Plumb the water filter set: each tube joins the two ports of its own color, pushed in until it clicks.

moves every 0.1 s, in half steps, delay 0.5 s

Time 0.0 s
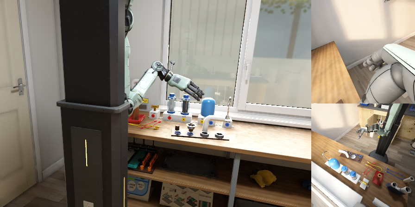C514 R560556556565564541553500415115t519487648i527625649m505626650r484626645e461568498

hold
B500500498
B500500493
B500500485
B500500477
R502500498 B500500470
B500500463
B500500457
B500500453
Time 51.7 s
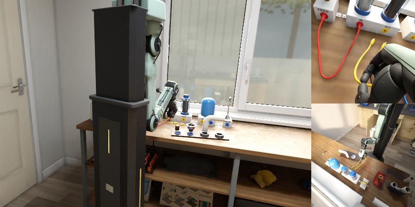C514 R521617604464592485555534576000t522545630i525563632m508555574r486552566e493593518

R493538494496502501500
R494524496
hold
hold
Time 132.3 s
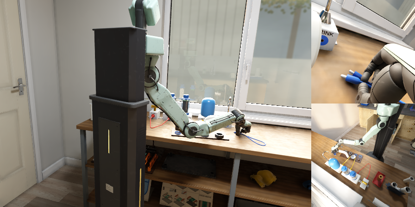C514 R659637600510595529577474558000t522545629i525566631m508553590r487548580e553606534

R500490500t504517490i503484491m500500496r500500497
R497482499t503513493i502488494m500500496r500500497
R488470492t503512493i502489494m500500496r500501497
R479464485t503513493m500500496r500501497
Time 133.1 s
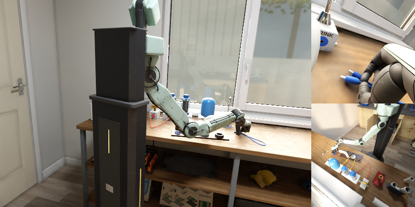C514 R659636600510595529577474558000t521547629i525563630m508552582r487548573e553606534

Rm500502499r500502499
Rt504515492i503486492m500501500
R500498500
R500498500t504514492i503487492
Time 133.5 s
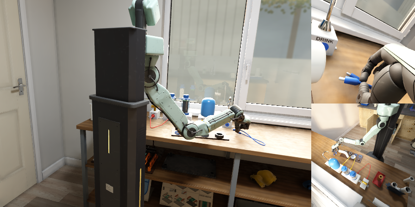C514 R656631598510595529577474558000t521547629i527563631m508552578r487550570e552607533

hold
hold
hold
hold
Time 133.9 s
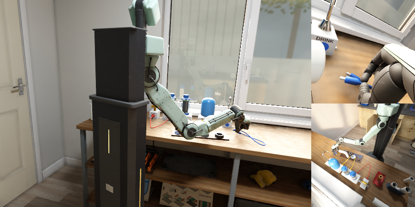C514 R656631598510595529577474558000t520547629i525564631m508554575r487552567e552607533

hold
hold
hold
hold
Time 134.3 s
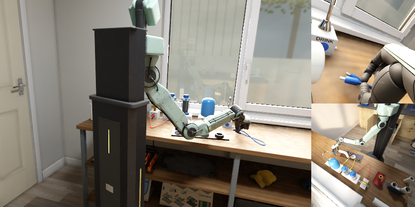C514 R656631598510595529577474558000t520547629i525564631m508554575r487552567e552607533

hold
hold
hold
hold
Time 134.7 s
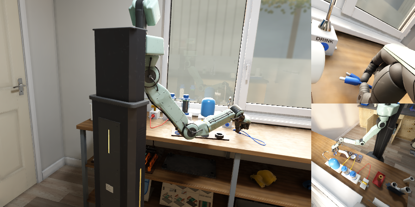C514 R656631598510595529577474558000t520547629i525564631m508554575r487552567e552607533

hold
hold
R500498500
hold
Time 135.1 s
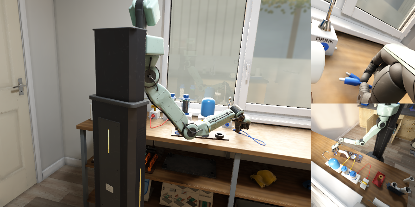C514 R656631598510595529577474558000t520547629i525564631m508554575r487552567e552607533

hold
hold
hold
hold
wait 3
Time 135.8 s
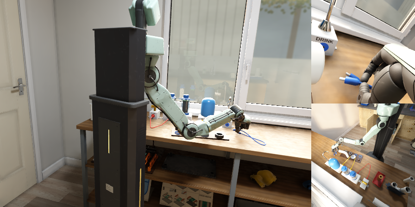C514 R656631598510595529577474558000t520547629i525564631m508554575r487552567e552607533

hold
hold
hold
R504500505500516506500
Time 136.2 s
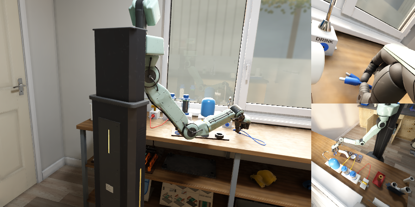C514 R656631598510595529577474558000t520547629i525564631m508554575r487552567e552607533

R507500508503530514500
R510498509502534516500t504515491i503486491
R510498509502536516500t505518489i504484489
R511498511502536516500t505521487i504481487
R510500509503536518500t506523485i505479485
R508500510502536516500t506525484i505477483
R508498510502534516500t507527482i506475481
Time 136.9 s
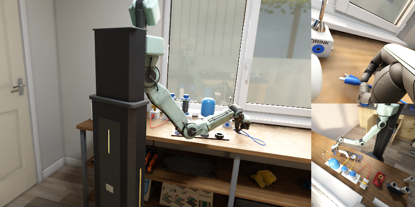C514 R657631598509595529583477551000t520547629i525564631m508554575r487552567e552607535

R503500514502532516500
R498500518501530515500
R490502523501528513500
R485500527500524511500t506525484i505477483
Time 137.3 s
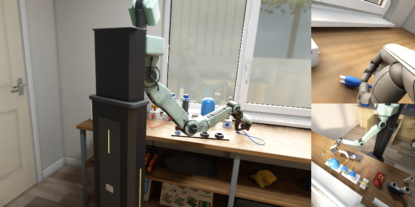C514 R659631600503596529596488526000t520547629i525564631m508554575r487552567e553604539

R477504530499520509500t507527482i506475481
R474504532501520508500t506526483i505476482
R472504532502520510500t505522486i504480486m500500499r500500499
R474502532501516508500t505518489i504483489m500501498r499501498
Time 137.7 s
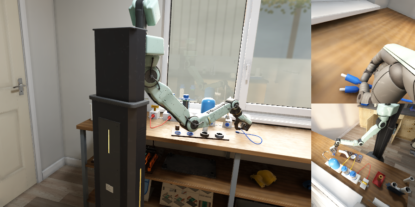C514 R660631604498595531600502498000t520547629i525563631m508554576r487552567e556599545

R484502519500510504500t504514492i502487492
R495502504t504513493
Rm500499501r500499500
Rr501499501
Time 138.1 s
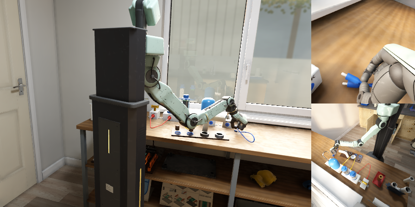C514 R655631610497594533597510480000t520548629i525564631m508554576r487552567e555597551

hold
Rm500500501r500500501
R496498501
R479498508493502498500
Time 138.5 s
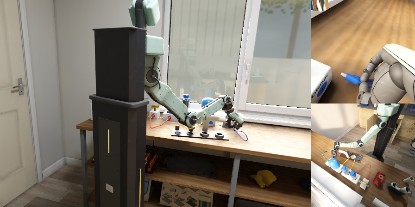C514 R651632615496594533595514472000t521547629i526564631m508555574r486553566e554596554

R463500516489502498500
R463502521487502499500t503515491i501486491
R471500520487502501500t503514492i501487492
R484500519493502503500
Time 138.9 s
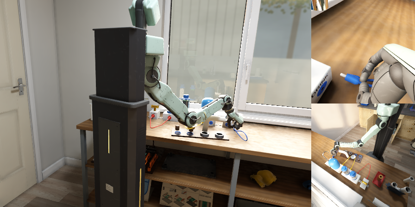C514 R651632615496594533595514472000t521547629i527564631m508554575r486552567e554596554

R494502517494502502500
R496500512
hold
hold
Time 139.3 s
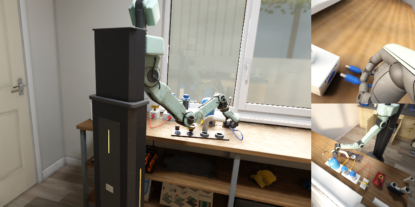C514 R645632617497596527595511470000t521547629i527564631m508554575r486552567e550597557

hold
hold
hold
hold
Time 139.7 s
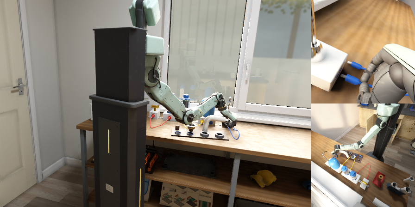C514 R643632621496597522594511468000t520547629i525564631m508554575r486552567e550595561

R502500499502504499500
R503502501502506499500
R501502502500504500500
hold
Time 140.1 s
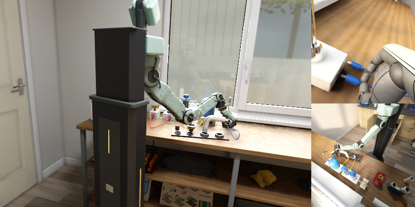C514 R643632621496597522594511468000t520547629i525564631m508554575r486552567e550595561

R500500500
hold
hold
hold
R500502500
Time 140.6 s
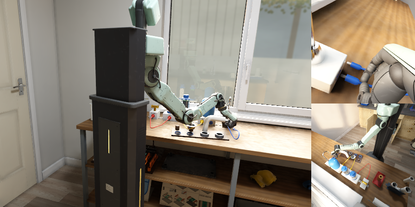C514 R643633621497597523593511465000t520547629i525564631m508554575r486552567e550595561

R501502502
hold
R502498506
R501500508
R501500508
R501500508
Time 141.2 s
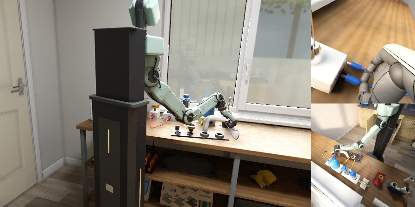C514 R643633621497597523593511465000t520547629i525564631m508554575r486552567e550595561

Rt505517490i504485490
Rt505519488i504482488
Rt506522486i505480486
Rt506524484i505478483
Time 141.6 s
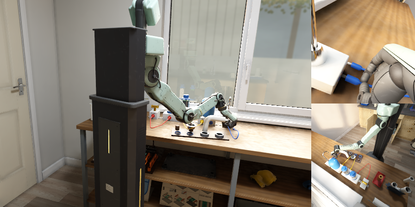C514 R644633622497597523593511465000t520547629i525564631m508554575r486552567e550594562

Rt507528481i506475480
R499500496
R496500491t507527481
R496502491
Rt506524484i505478483
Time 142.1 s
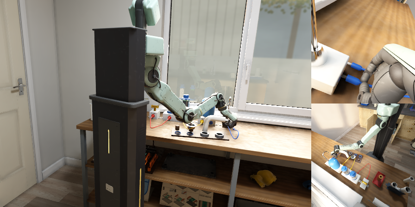C514 R644633622497597523593511465000t520547629i525564631m508554575r486552567e551593562

Rt505520487i504481487m500501498r500501498
Rt504516490i503485490
Rt504514492i503487492
Rm500499501r500500501
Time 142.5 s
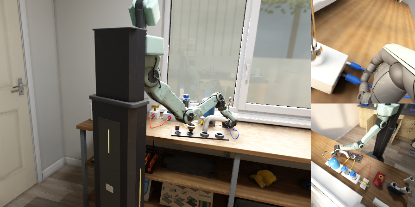C514 R643633622498597523593511465000t520548629i525564631m508554575r486552567e550595561

Ri503487492
hold
Rm500500501
hold
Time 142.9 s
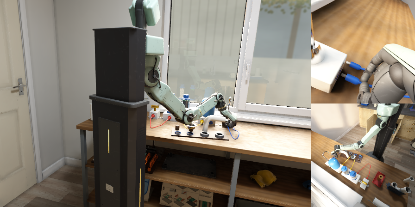C514 R643633621497597523593511465000t520547629i525564631m508555574r486553566e550595561

R500500500504498499500
R500498500509496496500r500499501
R499498498515494494500
R499500498518492495500
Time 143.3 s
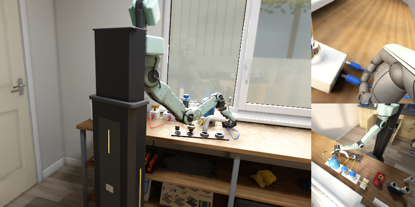C514 R643633621497597523593511465000t520547629i525564631m508554575r486553567e550595561

R500500500512494498500
R500500500506496498500
R500500500
hold
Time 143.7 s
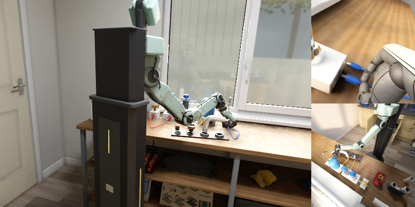C514 R643633621499596527594510468000t520547629i525564631m508554575r486552567e549597560

Rt504515491i503486491
Rt504514492i503487492
Rt504515491i503486491
R500504500t505518489i504483489
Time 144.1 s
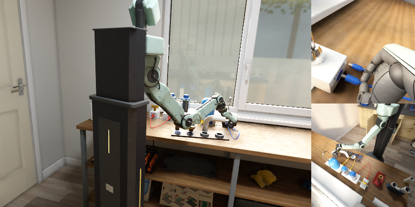C514 R643632621500594534596510473000t520547629i525564631m508554575r486552568e547601556

Rt505521487i504481487
Rt506523485i505479485
Rt506525483i505477483
Rt507527481i506475480
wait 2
R501500502
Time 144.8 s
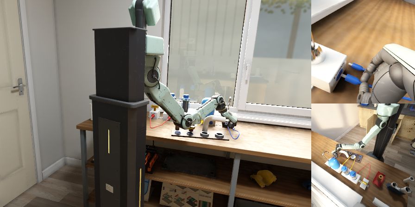C514 R643633621499594534596511473000t520547629i525564631m508554575r486552568e547601556

R500500506
R501502508
R504500509t506526483i505476482
R504500509t506522486i505480486r500501499
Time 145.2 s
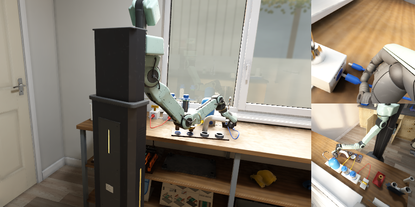C514 R643633621499594534596511473000t520548629i525563631m508554575r486552568e547601556

Rt505519489i504482489m500500499
Rt505521487i504480486
Rt506524484i505478484m500500501
Rt507526482i506476481m500500501r500499500
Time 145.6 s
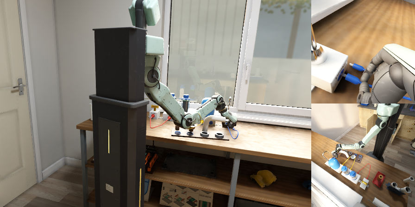C514 R643633622499594534596511473000t520548629i525563631m508554575r486552568e548600556

Rt507527481i506475480
hold
hold
R497498499
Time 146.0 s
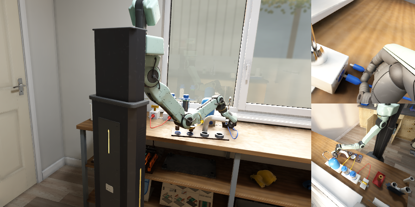C514 R644633622499594534596511472000t520547629i525563631m508554575r486553567e548600557

R496498491
R497500493
R499500496t506524484i505478483m500500499
Rt505521487i504481487m500501498r500501499
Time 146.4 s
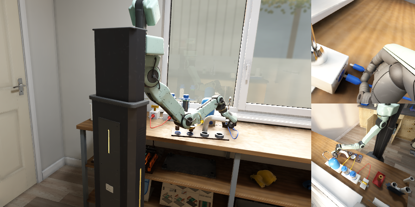C514 R644633622499594534596511473000t520548629i525563631m508554576r486552567e548600557

Rt504517490i503484490m500501497r500501498
Rt504514492i502487492m500500499r500501499
Rm500499501
Rr500500501
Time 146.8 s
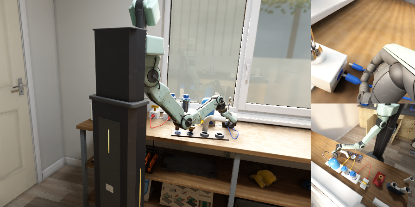C514 R643633621499594534596510473000t520548629i525563631m508554576r486552567e547601556

hold
Rt503514492i500487492m500500501
Rr500499501
hold
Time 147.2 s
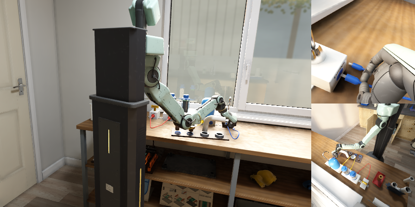C514 R643633621499594534596511473000t520547629i526564631m508555573r486552565e547601556

hold
hold
R504504499
R506506498
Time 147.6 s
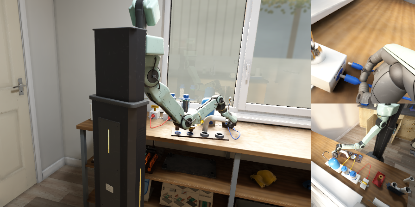C514 R643633621499594534596511473000t521547629i527564631m508554575r486552566e547601556

R504504500t504515491i502486491
R503502503t505518489i503483489
R502502506t505521487i503481486
R503502507t506523485i505479484
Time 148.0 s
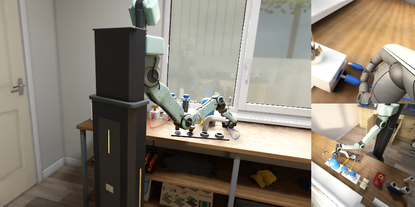C514 R643633621499594534596511473000t520547629i526564631m508554575r486551567e547601556

R503500507t506525483i505477482
R503500507t507527481i506475480
Rt506526483i505476482
Rt506522486i505479485r500501500
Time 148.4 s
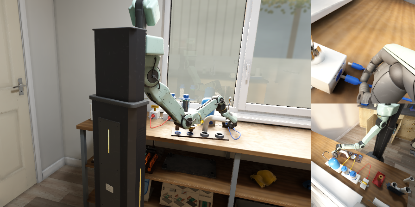C514 R644633621499594534596510472000t520547629i525564631m508554575r486551567e548600556

Rt506524485i505478484
Rt507526482i506476481
R500500504t507527481i506475480
R499498509
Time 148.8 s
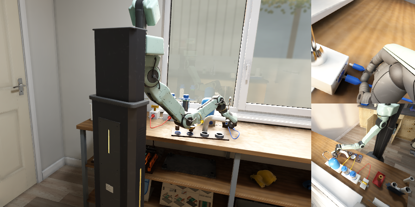C514 R644634622499594534596511473000t520547629i525564631m508554575r486551567e548599557

R499496515
R501496519
R503498520
R503498520r500499500
R503496525
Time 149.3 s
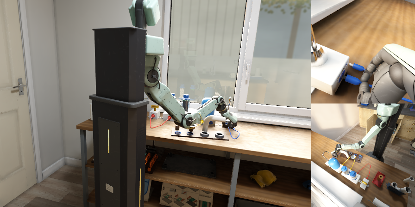C514 R644634623499594534596511473000t520548629i525564631m508554575r486552567e548600557

R502496527
R502496527
R502496532
R500494534
